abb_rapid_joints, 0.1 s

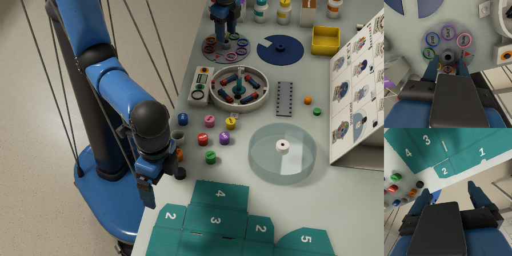R joints 34 8 102 0 -110 -34, 411 -442 144, 0 0 -100, 0 -100 0, 94. L joints 0 -25 118 0 -93 -15, 279 216 57, 0 0 -100, -25 -97 0, 45. Torso joints 833. Base. Camera 830 -1006 1113, -33 58 -75, 89 45 -5
T_ROB_R: MoveAbsJ [34.3,8.4,101.5,0.0,-110.0,-34.3], vmax, fine, tool0;
T_ROB_R: g_MoveTo 94.0;
T_ROB_L: MoveAbsJ [0.0,-25.1,117.7,-0.1,-92.6,-14.6], vmax, fine, tool0;
T_ROB_L: g_MoveTo 44.7;
Set_torso [833.0];
Set_base [0.0,0.0,0.0];

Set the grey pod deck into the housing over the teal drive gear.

T_ROB_R: MoveAbsJ [34.3,8.4,101.6,0.0,-110.0,-34.3], vmax, fine, tool0;
T_ROB_L: MoveAbsJ [0.0,-24.7,113.3,-0.1,-88.6,-14.5], vmax, fine, tool0;
Set_base [-0.1,0.0,0.0];
